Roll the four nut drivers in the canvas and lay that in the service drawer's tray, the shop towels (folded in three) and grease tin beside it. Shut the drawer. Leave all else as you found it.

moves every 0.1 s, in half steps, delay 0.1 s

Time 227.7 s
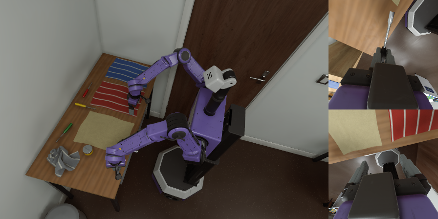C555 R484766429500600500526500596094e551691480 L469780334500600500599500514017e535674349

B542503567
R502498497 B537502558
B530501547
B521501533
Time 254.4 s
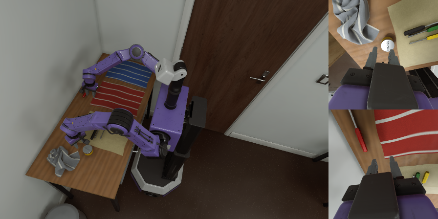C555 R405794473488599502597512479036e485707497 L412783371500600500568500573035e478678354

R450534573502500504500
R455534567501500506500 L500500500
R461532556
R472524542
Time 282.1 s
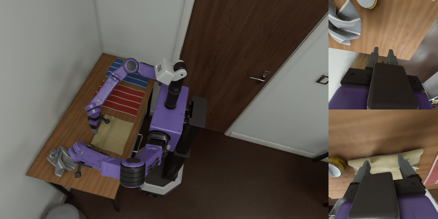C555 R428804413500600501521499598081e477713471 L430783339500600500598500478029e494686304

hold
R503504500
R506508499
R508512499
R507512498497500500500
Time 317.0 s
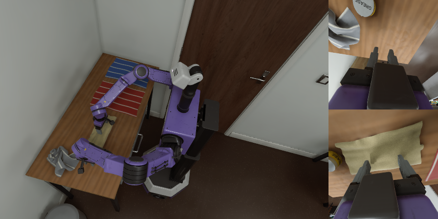C555 R436804412500600500525500597081e492718466 L432785344500600500598500478030e496691308

hold
hold
hold
R501506498
R501510498
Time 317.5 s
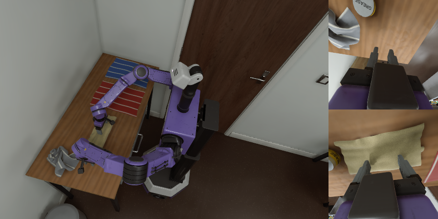C555 R436804412500600500522500598081e492719466 L432785344500600500598500478030e496691308

R500514500
R500514500
R502514501
R502510501
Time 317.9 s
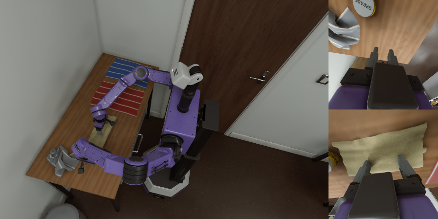C555 R436807411500600500522500597081e492720465 L432785344500600500598500479030e496691308

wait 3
R500500500
R500502500
hold
R500504500
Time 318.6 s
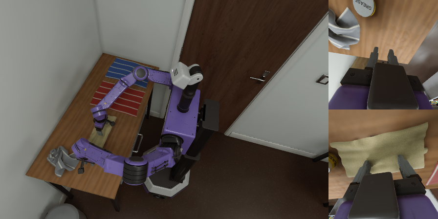C555 R436808411500600500522500597081e492721465 L432785344500600500598500479030e496691308

R500504500
R506506499
R510504497
R512504497
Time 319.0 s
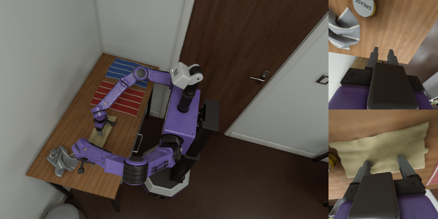C555 R436808411500600500522500597080e492721465 L432785344500600500598500479030e496691308

R512504497
R514504498
R514502498
R515502497
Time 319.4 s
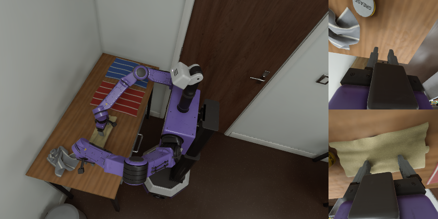C555 R439808411500600500522500598081e492720466 L432785344500600500598500478030e496691308

R514504498
R515502497
R515502497
R514502495500498500500
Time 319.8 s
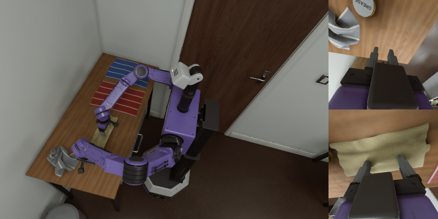C555 R441808410500600500522500597081e492719467 L432785344500600500598500478030e496691308

R514504495
R515504497
R517502498
R515502497
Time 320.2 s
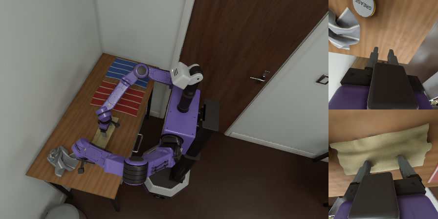C555 R443808410499600500521500598081e493718468 L432785344500600500598500478030e496691308

R515504497
R515504497
R514502498
R514502498
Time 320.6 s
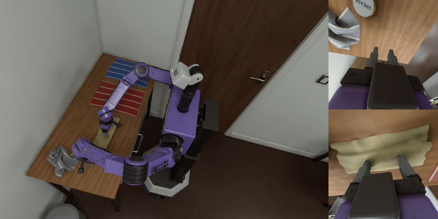C555 R446808409499600500521500598081e493717468 L432785344500600500598500478030e496691308

R514504498
R515504497
R515502497
R515504497
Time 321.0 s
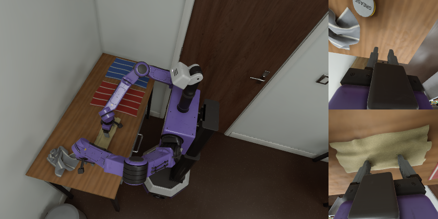C555 R448808409499600500521500598081e493716469 L432785344500600500598500478030e496691308

R515504497
R515504497
R517502498
R515502497
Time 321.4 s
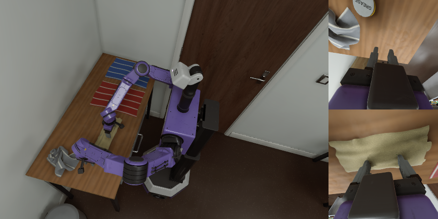C555 R450808408499600500521500598080e493715469 L432785344500600500598500478030e496691308

R515504497
R515504497
R515502497
R515504497
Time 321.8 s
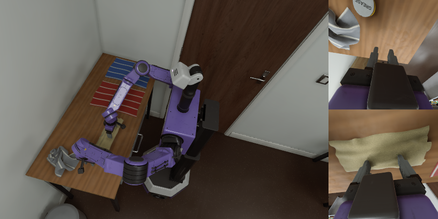C555 R452808408499600500521500598080e494715470 L432785344500600500598500478030e496691308

R515504497
R517504498
R517502498
R517502498
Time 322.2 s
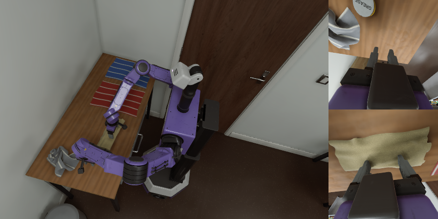C555 R455808407499600500521500598080e494714470 L432785344500600500598500478030e496691308

R514504498
hold
hold
hold
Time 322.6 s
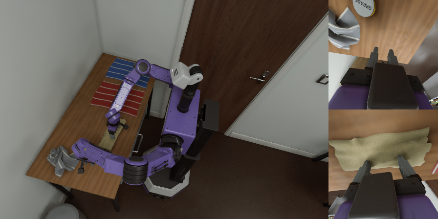C555 R457808407499600500521500598080e494713470 L432785344500600500598500479030e496691308

hold
R503498500 L500494500
R503486500e500484500 L500482500e500484500
R503468500e500468500 L500466500e500466500
R500450500e500452500 L500450500e500452500
R501440498e502446501 L502440501e503448500
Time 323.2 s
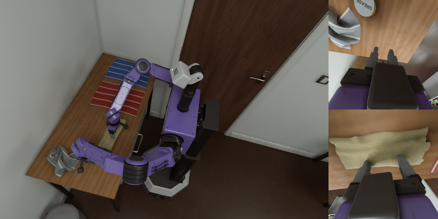C555 R457806407500600500521500598081e494711471 L431782344500600500598500479030e497688308

R500444500e502448501 L502444501e503450500
R500450500e502452501 L500450500e500452500
R500454500e500452500 L500454500e500452500
R500452500e500452500 L500452500e500452500
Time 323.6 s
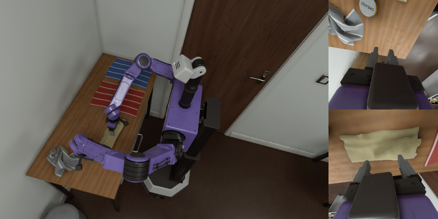C555 R457796407500600500521500598081e494701471 L432772344500600500598500478030e497679308

R500454500e500452500 L500454500e498452499
R502454501e499452502 L500454500e497452500
R502460501e498454499 L500460500e494452501
R500472500e498466499 L500472500e494464501
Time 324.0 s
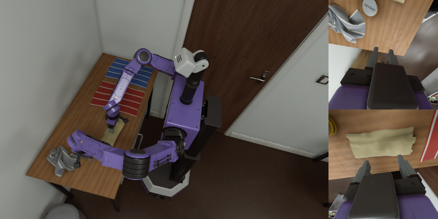C555 R457787407500600500521500598081e494692471 L432764344500600500598500478030e497670307

hold
hold
R500500500
hold
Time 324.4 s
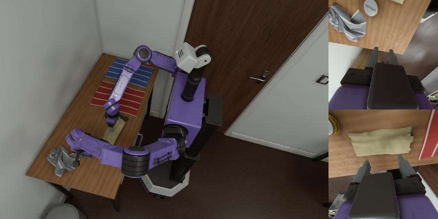C555 R457784407500600500521500598081e494688470 L432760344500600500598500478030e496666308

hold
B499500500
B492500500
B478500499
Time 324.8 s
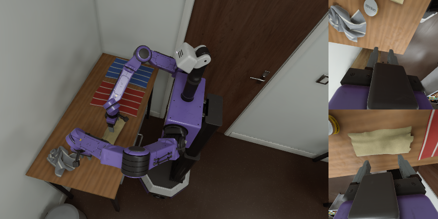C555 R457784407500600500521500598081e494688470 L432760344500600500598500479030e496666307

B462500498
B450500497
B444500497
B443500496
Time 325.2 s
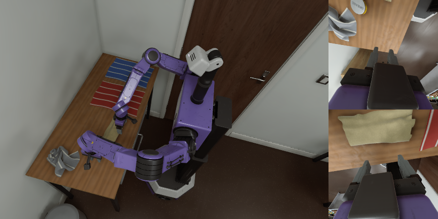C555 R473784404500600500522500598081e508688468 L448760341500600500598500478030e510666305

B447500496
B456500497
B470500498
B486500499
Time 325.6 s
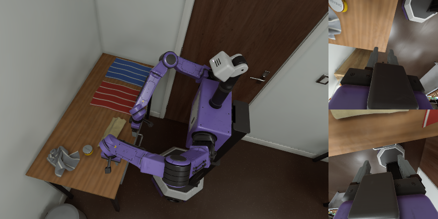C555 R495784400499600500523500597081e530688464 L469760338499600500597501477030e530666301

hold
hold
hold
hold
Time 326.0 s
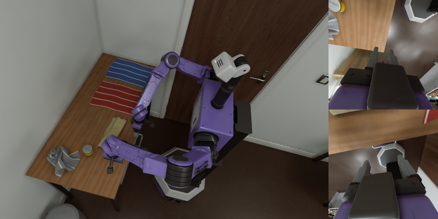C555 R495784401500600500523500597081e534688463 L469760338500600500597500477030e534666300

hold
hold
hold
hold
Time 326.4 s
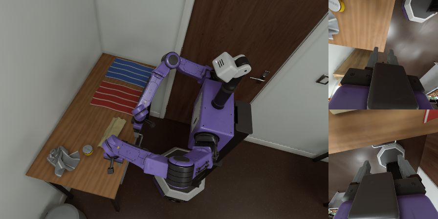C555 R496784400500600500523500597081e534688463 L470760338500600500597500477030e534666300

hold
hold
hold
R502498507 L508502503
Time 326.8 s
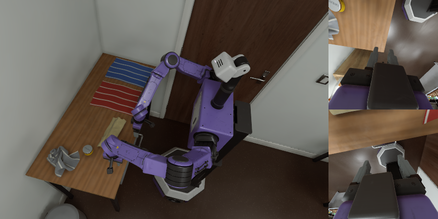C555 R496784400500600500523500597081e534688463 L470760338500600500597500477030e534666300

R502498514500502500497 L515508510500500503503
R505496529 L528516519502500507500
R508494545500504500497 L542522528503500510500
R512490560500506500500 L556528539503500512500
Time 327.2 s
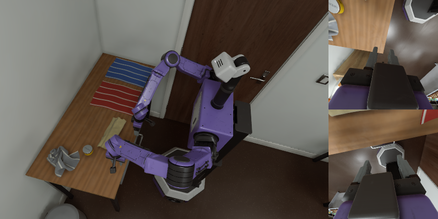C555 R496783403500600500524500597074e534688465 L473762340497600500597503477033e535665300

R513490568500508500497 L565536543502500514504
R514490572500508500500 L566540549503500515500
R513490574500508500497 L564544548503500515500
R512490573501510498500 L559544548505498517500e499470550
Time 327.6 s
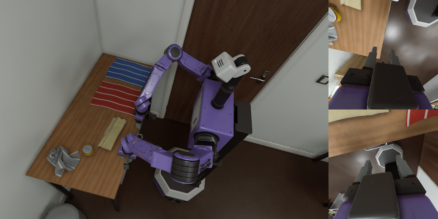C555 R499782416499600500528501596068e537684475 L484769348488599502597512477037e538661303

R510490574501510498500 L556546549505498517503
R513492574501512498500 L552548551505500517500
R513492574500512500495 L549548551505500517500e492460653
R511492567500510500500e531484542 L544546547505500514500e486480634
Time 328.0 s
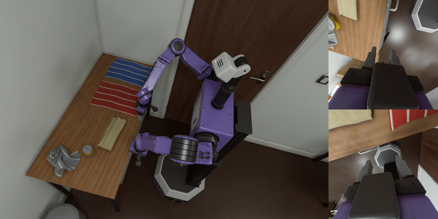C555 R501780429500600500535500594063e543682486 L494777356477597504595523479040e537655316

R509492560500510500500 L541542542504500511500e470512555
R508494555501510498500 L532542540504502511500e446544481
R508494557501512498500 L526546541506500515500e429568455
R509492563501512498495 L524552547506500518500
